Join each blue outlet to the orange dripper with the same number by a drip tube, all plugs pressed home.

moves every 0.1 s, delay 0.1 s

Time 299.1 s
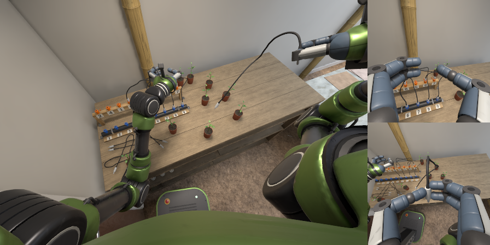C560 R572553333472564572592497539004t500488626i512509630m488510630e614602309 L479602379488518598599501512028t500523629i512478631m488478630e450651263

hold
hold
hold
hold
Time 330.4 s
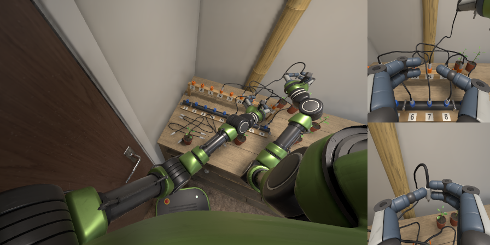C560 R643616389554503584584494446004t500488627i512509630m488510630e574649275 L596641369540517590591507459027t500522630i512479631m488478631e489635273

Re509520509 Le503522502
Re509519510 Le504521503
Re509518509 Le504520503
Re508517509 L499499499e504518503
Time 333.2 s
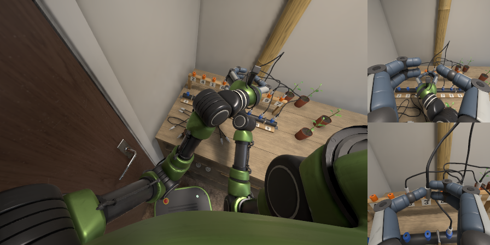C559 R571633384543504590590496457005t500487628i512509630m488510630e551655245 L555580345540517590591507458027t500522630i512479631m488478631e480641271

R493557498t500502499
R498550498t500504498i500497499
R500543499i500496498m500497498 L499499499
R500532499t500505497m500496498
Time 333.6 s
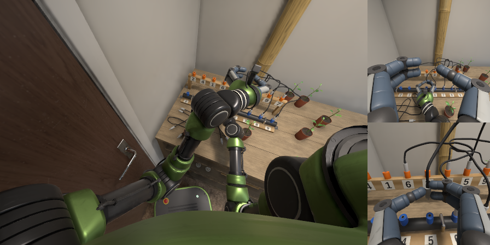C559 R568653383543504590590493457006t500486629i512509631m488509631e551654240 L554578344540517590591507459027t500522630i512479631m488478631e481641271

R499523499i500496498
R499513499t500506497m500495498
Rt500506497i500495498
hold
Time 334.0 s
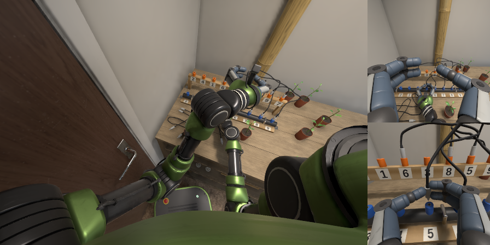C559 R568661383543504590590493457005t500487629i512509630m488509631e551654239 L554578344540517590591507459027t500522630i512479631m488478631e481641271

Rt500507496i500494497m500494497
hold
Rt500508495i500494496m500493496
Rt500507496
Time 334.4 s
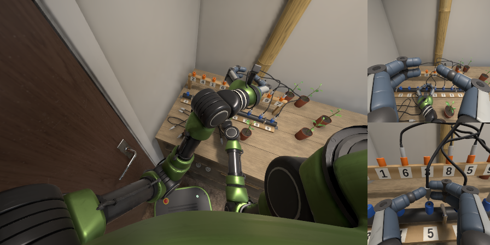C559 R568661383543504590590493457004t500487628i512508631m488509631e551654239 L554578344540517590591507459027t500522630i512479631m488478631e481641271

Ri500494497m500494497 L498499498
R498498499
hold
L498499498
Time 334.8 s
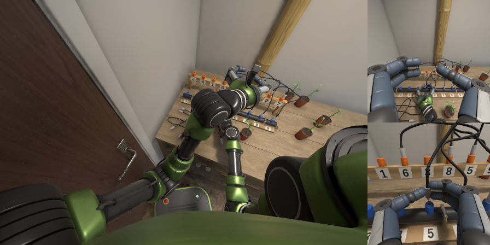C559 R568661383543504590590493457004t500487628i512508631m488509631e551654239 L554578344540517590591507459027t500522630i512479631m488478631e481641271

hold
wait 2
R500500499498500501500 L499499499
R500500498496500503500
R501500498494500504500
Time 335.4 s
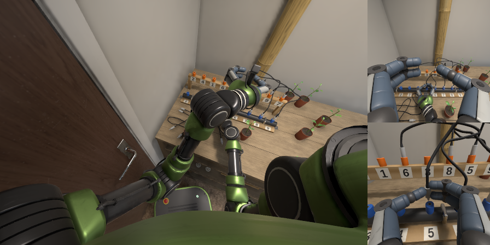C559 R568661383543506590590493457004t500487628i512508631m488509631e551654239 L553578344540517590591507459027t500522630i512479631m488478631e480641271

R501501498493500504500
R501502498
R500502499
R500504499
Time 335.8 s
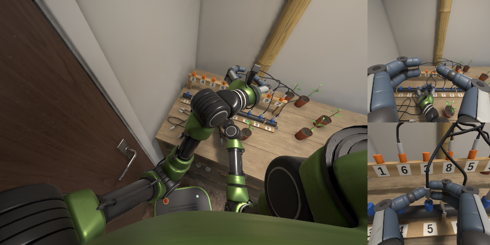C559 R569662383543513589590494458004t500487628i512508631m488509631e551654240 L553578344540517590591507459027t500522630i512479631m488478631e480641271

R499505499
R499506499
R499505499
R499504499
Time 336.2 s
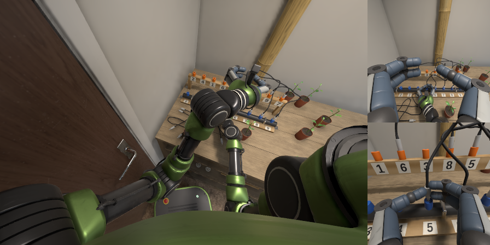C559 R569664383543513589590494457004t500488628i512508630m488509631e551654240 L553578344540517590591507459027t500522630i512479631m488478631e481641271

R499503499499500500500t500506497i500495497
hold
hold
Rt500505498
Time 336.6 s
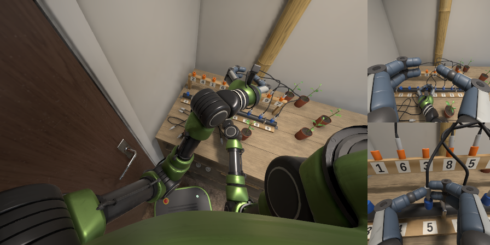C559 R569664383543514589590494457003t500488628i512508630m488509631e551654240 L553578344540517590591507459027t500522630i512479631m488478631e481641271

R499503498t500507496i500494496m500493496
R499505498t500511493i500491494m500490494
R498509498t500513492i500489494m500489493
R498512499499500501500
R498513499m500488493
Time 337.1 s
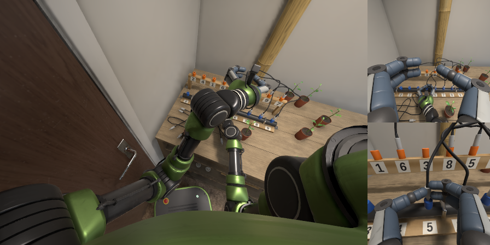C559 R569664383543514589590494457002t500489627i512508630m488509631e551654240 L553578344540517590591507459027t500522630i512479631m488478631e481641271

R498514499i500489493
R498515499
R498515498497499500500
R497515497
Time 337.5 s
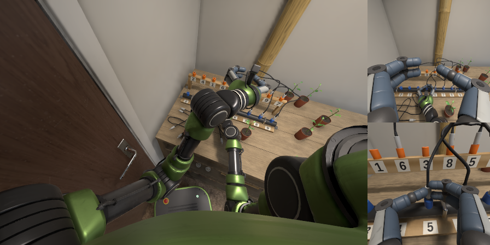C559 R569665384543513589590495457002t500490627i512508631m488509631e551654242 L553578344540516590591507459027t500522630i512479631m488478631e481641272

hold
R498515498498500501500
hold
hold
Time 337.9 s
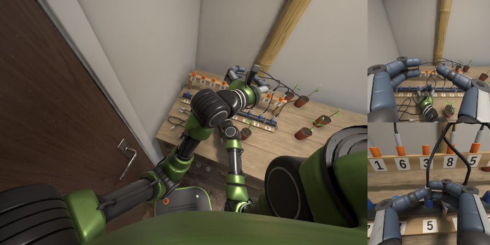C559 R569666384543514589590494457002t500490627i512508630m488509631e551654241 L553578344540516590591507459027t500522630i512479631m488478631e481641272

hold
R498513499t500514490i500486491m500485490
R498515500t500515490i500485491m500484490
R498516500t500515489m500484489
hold
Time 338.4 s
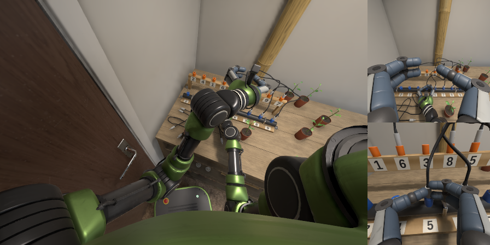C559 R569666384543514589590494457002t500490627i512508630m488509631e551654241 L553578344540516590591507459027t500522630i512479631m488478631e481641272

R498517499497499501500
R497518498
hold
R498518499
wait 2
R498511499498500501500
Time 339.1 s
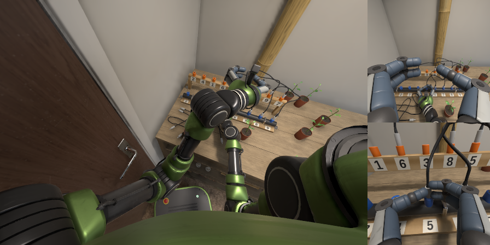C559 R569666384543513589590494457002t500490627i512508630m488509631e551654242 L554578344540516590591507459027t500522630i512479631m488478631e481641272

R499505499499500501500
R499500498
R500497498500499500500
R500496498
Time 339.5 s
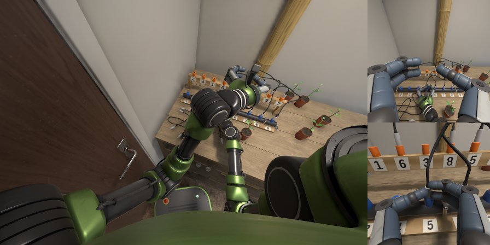C559 R569666383543514589590494457002t500490627i512508630m488509631e551654240 L553578344540517590591507459027t500522630i512479631m488478631e481641271

hold
Rt500514491i500487492m500485491
Rt500515489i500485491m500484489
hold
Ri500486491 Lt500497500i500503500m500504500
Rt500509493i500492494m500491492 Lt500497498i500502499m500503499
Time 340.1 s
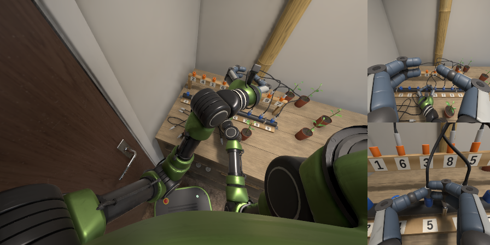C560 R568666382543514589590494458001t500490627i512508630m488509632e550654239 L553578344540517590591507459027t500522630i512479631m488478631e481641270

Rt500498499i500504498m500503497 Lt500497500i500503500m500503500
Rt500489502i500513500m500512499 Lt500496498i500503499m500503499
Rt500487503i500515501m500513500 Lt500500501i500500501m500501500
Rt500488504i500511502 Li500501500
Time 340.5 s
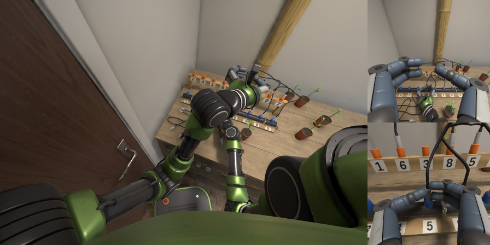C559 R569665383543513589590494458008t500487626i512511629m488512629e550654239 L553578344540517590591507459020t500519629i512482630m488482631e481641271

Rt500495502m500504501 Lt500501501
Rt500499500i500501500
Rt500501499
Rt500501500
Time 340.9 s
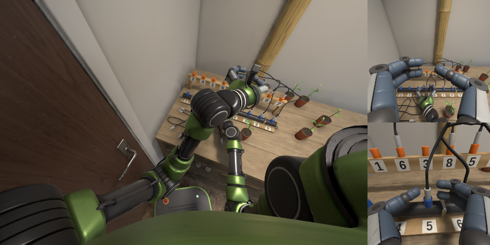C559 R569665383543514589590494458028t500476630i512522631m488522631e550654239 L553578344540517590591507459020t500519630i512482631m488482630e480641271

R498499497t500501500
R494496488
R488493476
R480488460
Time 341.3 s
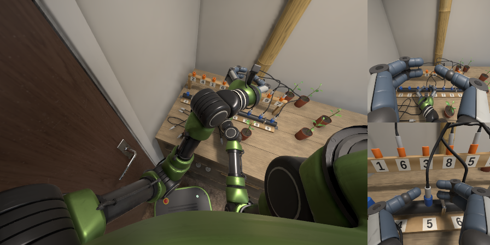C559 R568665381543514589590494458027t500477629i512521630m488522631e550654238 L553578344540517590591507459020t500519630i512482630m488482630e480641271

R474483448 L498499498499500500500
R473477447500499500500 L497500498497500500500
R475470456499498500500 L496502500494500500500
R485457482497497501500 L493506502487500499500
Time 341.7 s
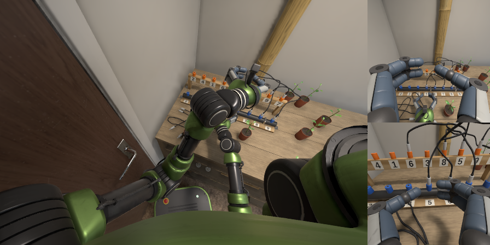C559 R559658364542514590591494458027t500477629i512521630m488522631e552650223 L553578344540518590591506458020t500519630i512482630m488482630e481640271

R497446507494495502500 L489510504479500499500
R510438525493493502500 L486513504473500500500
R517435532492491502500 L485515503471500501500
R522434534493489503500 L486518502471499503500
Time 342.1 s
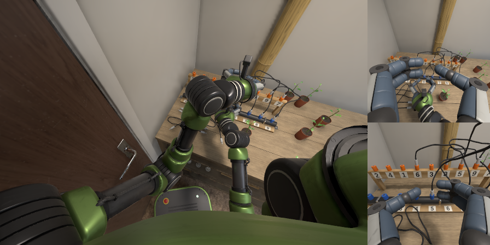C559 R559640367536522591593494465027t500477629i512521630m488522631e551651224 L550583345540540582591495458020t500519630i512482630m488482630e482637277

R524432533493487504500 L488519501472498504500
R525432530494484504500 L491521501472497505500
R525431526495481504500 L494522502473496506500
R525430521496478503500 L498525505473494508500
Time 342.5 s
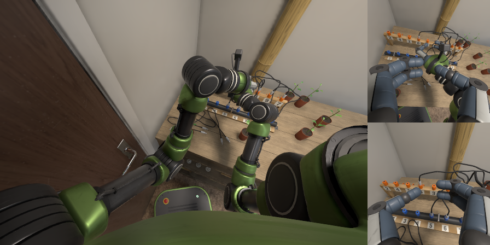C559 R567616378519530594598496481027t500477629i512521630m488522631e553655255 L546591346535568564592486464020t500519630i512482630m488482630e484632285

R525428515497475501500 L502527507473493509500
R527426507499473500500 L507530510473492510500
R529426499500472500500 L511532511473490510500
R530428490502472500500 L515533512473489511500
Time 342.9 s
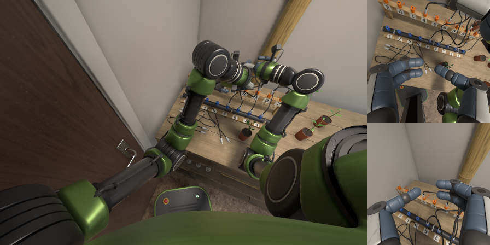C560 R576592383489533594599498512027t500477629i512521630m488522631e572646288 L547601348522589540596487477020t500519630i512482630m488482630e486626290

R529431483504473501500 L516534512473487512500
R527437478506475503500 L516532510476487511500
R524444476507478504500 L514529507479488511500
R520454476507482505500 L511524504483490509500
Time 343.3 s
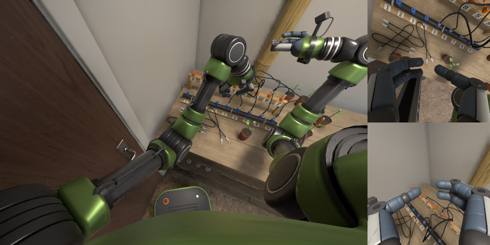C560 R585568378459528587590499543027t500477629i512521630m488522631e594628303 L552614352504599512600497495020t500519630i512482630m488482630e490617296

R517462478507485505500 L508520502486491508500
R513470482506488504500 L506515501489492506500
R510477486504491503500 L504511500492494505500
R505486491502495502500
